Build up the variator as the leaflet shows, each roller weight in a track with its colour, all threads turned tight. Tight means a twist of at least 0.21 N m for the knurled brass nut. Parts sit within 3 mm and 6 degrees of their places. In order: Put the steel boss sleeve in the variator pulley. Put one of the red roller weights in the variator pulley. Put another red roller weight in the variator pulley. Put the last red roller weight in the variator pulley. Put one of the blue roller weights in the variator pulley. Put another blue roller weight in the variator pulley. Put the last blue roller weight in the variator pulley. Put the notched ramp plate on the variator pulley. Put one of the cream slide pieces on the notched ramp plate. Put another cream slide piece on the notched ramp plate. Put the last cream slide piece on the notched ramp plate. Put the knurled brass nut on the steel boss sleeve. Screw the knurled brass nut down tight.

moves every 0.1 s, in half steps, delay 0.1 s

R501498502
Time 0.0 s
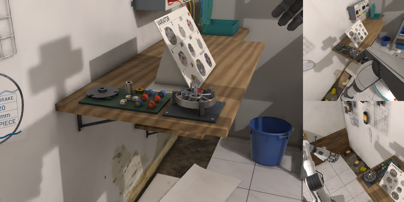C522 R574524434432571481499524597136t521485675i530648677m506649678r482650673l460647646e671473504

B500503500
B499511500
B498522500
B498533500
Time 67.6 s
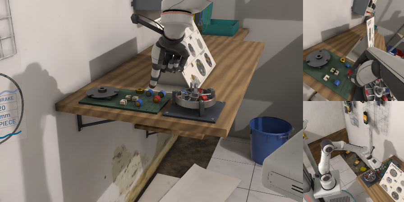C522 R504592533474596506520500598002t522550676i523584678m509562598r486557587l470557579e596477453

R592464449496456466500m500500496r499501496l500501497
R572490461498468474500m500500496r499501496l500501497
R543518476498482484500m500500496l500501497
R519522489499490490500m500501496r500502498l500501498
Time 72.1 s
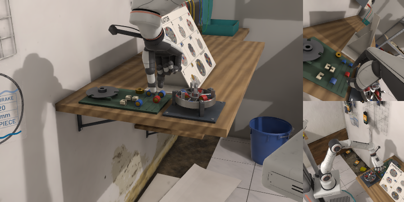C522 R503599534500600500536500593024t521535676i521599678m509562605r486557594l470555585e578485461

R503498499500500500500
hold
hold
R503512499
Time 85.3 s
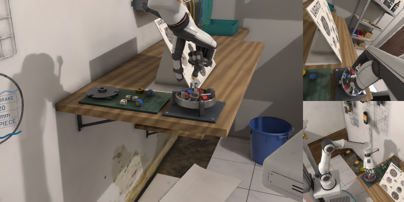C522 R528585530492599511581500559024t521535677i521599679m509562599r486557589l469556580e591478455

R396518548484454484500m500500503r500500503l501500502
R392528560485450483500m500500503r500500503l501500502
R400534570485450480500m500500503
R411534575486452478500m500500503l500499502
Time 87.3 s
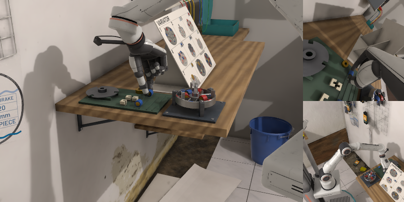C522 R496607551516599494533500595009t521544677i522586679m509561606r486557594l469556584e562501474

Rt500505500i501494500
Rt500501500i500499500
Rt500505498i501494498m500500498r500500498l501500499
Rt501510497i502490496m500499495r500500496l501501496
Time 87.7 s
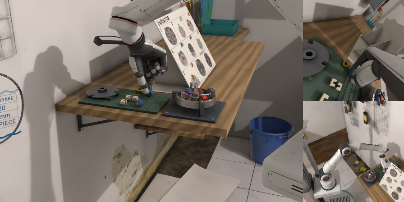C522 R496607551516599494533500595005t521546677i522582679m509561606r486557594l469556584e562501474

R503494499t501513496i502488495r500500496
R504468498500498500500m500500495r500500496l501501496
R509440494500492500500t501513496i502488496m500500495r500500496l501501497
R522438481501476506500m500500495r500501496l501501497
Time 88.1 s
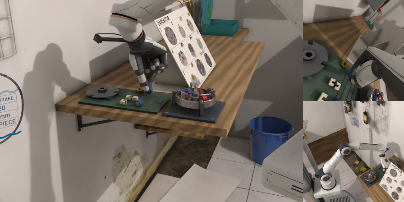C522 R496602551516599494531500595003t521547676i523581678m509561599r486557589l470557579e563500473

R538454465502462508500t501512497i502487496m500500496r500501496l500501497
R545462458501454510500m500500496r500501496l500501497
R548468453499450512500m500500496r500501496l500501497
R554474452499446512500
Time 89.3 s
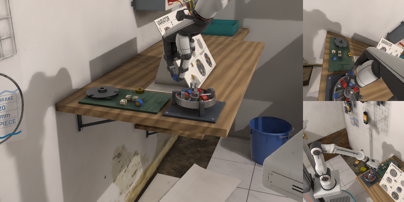C522 R520585527498600499440499580004t521547676i523581678m510564589r485560579l469560572e614473444

R522488481495476504500
R522490481495476504500
R522492481492474504500
R522496478492472504500
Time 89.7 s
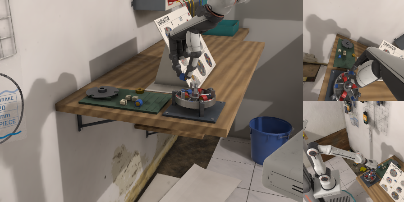C522 R525583523496600496426500567004t521547676i523581678m510564589r485560579l469560572e619473440

R523498477492470504500
R524500475493470503500
R522500478495472504500
R514520483495480504500
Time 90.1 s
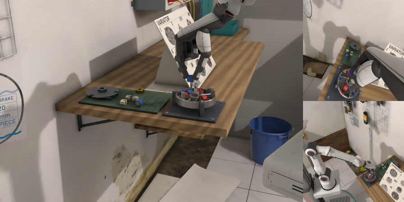C522 R530583518495600492413500549004t521547676i523581678m510564589r485560579l469560572e620473437

R508544488494488501500
R504538493
R501516498497498501500
R501500498499500502500
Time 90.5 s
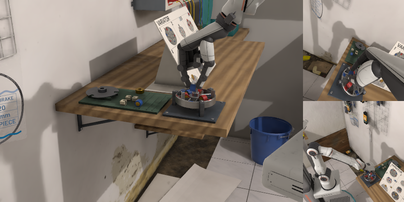C522 R532589515495599489409500542004t521547676i523581678m510564589r485560579l469560572e618473440

hold
hold
R502500501
hold
hold
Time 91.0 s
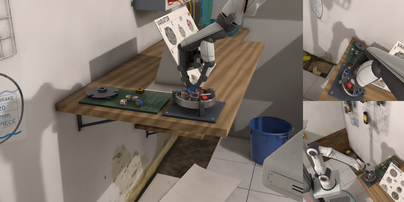C522 R532590515494599489409500542004t521547676i523581678m510564589r485560579l469560572e618473440

R500512500
R502524501
R501528503
R501522503t502512497r500501500
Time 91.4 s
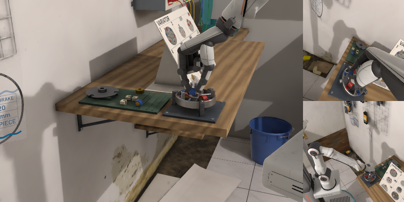C522 R532593516495599488409500542004t521547676i523581678m510564589r485560579l469560572e617473442

R502518501
R502514501
R502510501
R502508501501500498500
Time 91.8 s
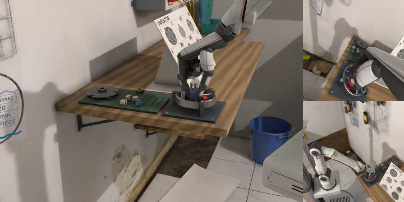C522 R532597516494599489409500542004t522547676i523581678m510564589r486561580l469560572e615473445

hold
hold
hold
hold
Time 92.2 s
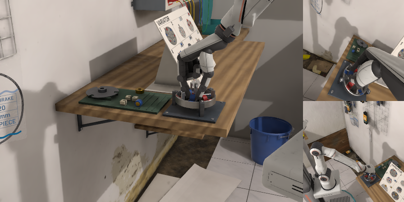C522 R532598516495599489409500542004t522547676i523581678m510564589r486561580l469560572e614473446

Rt501509497i501491497
R500500500499500502500t500503499i500497499
Rt500499500i500501500
Rt500499500i500501500
R503498499499500502500t500498500i500502500
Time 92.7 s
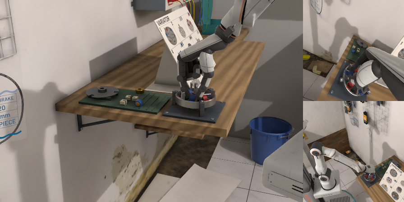C522 R531598516495599488409500542006t522546676i523582678m510564589r486561580l469560572e614473446

R503496499t500498500i500502500
R502492501497500501500t500497500i500503500
R500486500
R500474500t500493500i499509500m500500503r500498506l500499502
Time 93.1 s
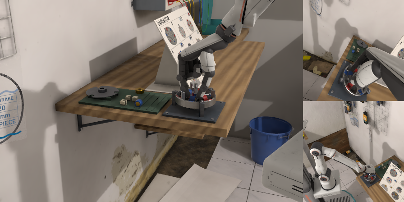C522 R532597516494599487409500542010t522543677i523585678m510564589r486561580l469560572e614473446

R500462500t500491500i499512500m499498510r500498505l501497508
R500448500499504502500t500494500i499510500m499499507r501496506l500498505
R494444501500508500500m500497507r501498507l500498508
R486462503501516498500m500498505r500499506l501499506
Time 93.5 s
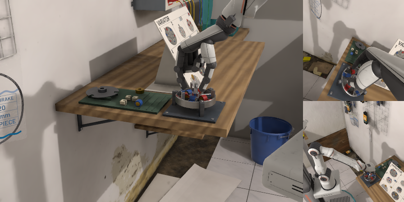C522 R531590516493599487410499543023t522535677i522596678m509562597r486558585l469557578e617473442

R478486504502524497500m500499505r499501505l502498504
R476500503502528497500r499500503l501500502
R475500505504530498500m500501502r500500502
R477500506503530499500m500501502
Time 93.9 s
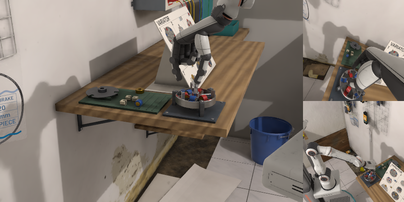C522 R526585517493599489420501560024t522534677i522598678m509560603r486557593l470555584e620473438

R478502504503526499500m500501502
R481506504503524499500m500501502
R481506504501524498500
R481506504500522500500
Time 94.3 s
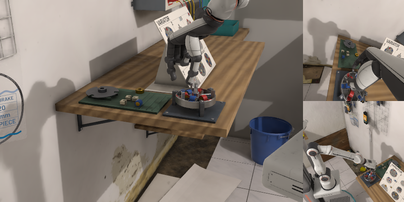C522 R522586518492599492432500573024t522534677i522598678m509561605r486557593l470556584e619473439

R481506504502522501500
R481506504503524499500
R478506504503528499500
R474508507501532503500
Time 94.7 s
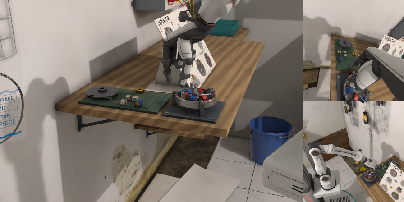C522 R517587519491599494446500584024t522534677i522598678m509561605r486557594l470556584e616473442

R474510507499532502500
R474508507499532502500
R470510509501538506500
R462512510501548510500
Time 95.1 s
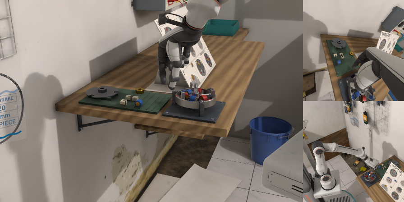C522 R510590521488599496471500596024t522534677i522598678m509561605r486557594l470556584e607474447

R456516509500556514500
R453518509500560522500
R451520508504560527500
R459528507505548525500
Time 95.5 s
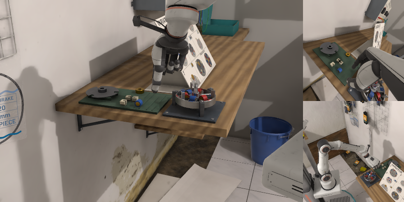C522 R501593523477597502507500600024t522534677i522598678m509561605r486557594l470556584e597476451

R467536507505534518500
R479526505504520512500
R492508502
hold
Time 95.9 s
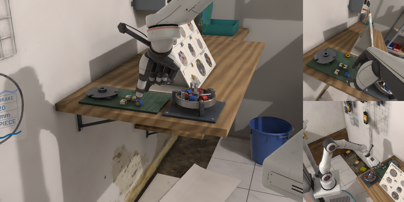C522 R492599525465593513535500594024t522534677i522598678m509561605r486557594l470556584e585480453

R504498501500500500500
hold
R503500499
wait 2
R499510502
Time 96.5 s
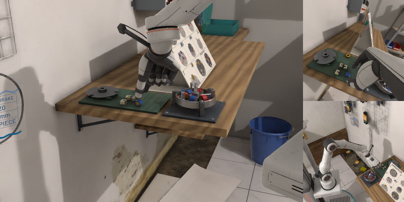C522 R492599525465593514535500594024t522534677i522598678m509561605r486557594l470556584e585480453

R493522503t500503500i500497500
R492528504498498499500t500505500i500495500
R493522503i500495500
R496516502t500504500i500495500
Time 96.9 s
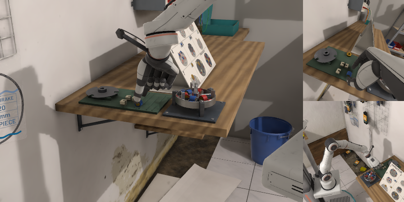C522 R490604525465593513534500594020t522537677i522596678m509561605r486557594l470556584e582482455

R497510501t500504500i500495500
Ri500494500
Rt499504500i500494500
Rt499504500i500494500
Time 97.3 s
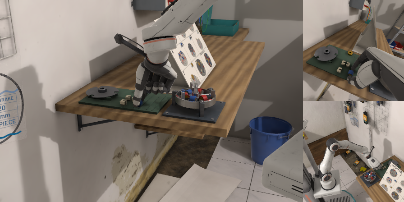C522 R489607526465593512534500594012t522542677i522589678m509562605r486557594l470556584e579483456

Rt500504500i501494500
Rt500504500i501494500
Rt500501500i500499499
R503494499t500504499i500494498m500500499r500500499
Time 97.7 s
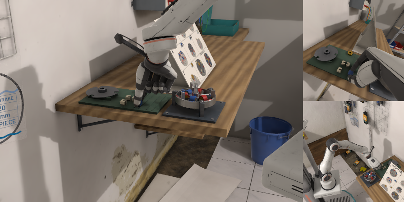C522 R489606526465593513534500594005t521546677i523583679m509562606r486557594l470556584e580483456

R504468501500504500500t501509497i501490496m500500496r500500496l500500496
R510442499500514500500t501513496i502487496m500499495l501500496
R526436498499538497500m500500495r500500496l501501496
R541450496496560495500m500500495r500500496l501501496
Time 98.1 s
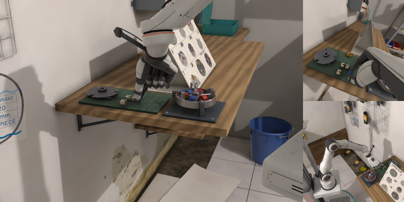C522 R490600526466593514539500592004t521547676i523581678m509562602r486557590l470556581e582482454

R548468493493574496500m500500496r500500496
R549478495492578497500m500500496r500501496l500501497
R549482495491578499500m500500496r500501496l500501497
R551482496489578502500m500500496r499501496l500501497
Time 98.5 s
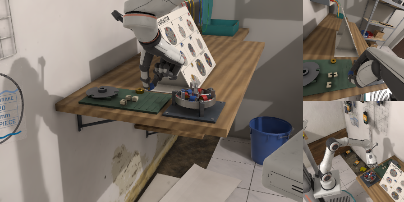C522 R500592525478594525579502561003t521547676i523581678m509562597r486557585l470557577e578484455

R552482498488578504500m500500496r499501497l500501497
R553482500487578506500m500501496r499502498
R552482501487576506500
R552482501485576504500m500502498r500502499l500501499
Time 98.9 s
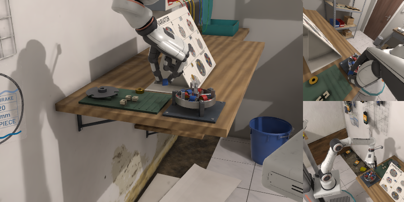C522 R512588525490596526599509506004t521547676i523581678m510562591r486559581l469559573e574488461

R552482501483576503500
R554482502484578502500
R554482502486576500500r500501499
R554482502486576500500
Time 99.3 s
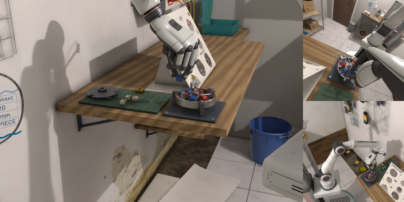C522 R525584525501598517582509444005t521547676i523581678m510564589r486560580l469560572e576490472

R555482504486576500500
R555484504486578500500
R557496502489576502500
R552510501492568504500
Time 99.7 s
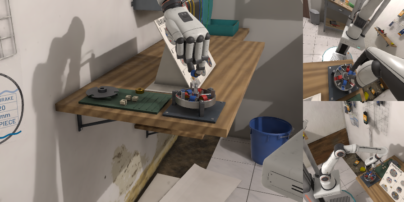C522 R535581525507600506543502410005t521547676i523581678m510564589r486561580l469560572e582490477

R539530500497548505500
R520546499499524504500
R508534498
R503512499
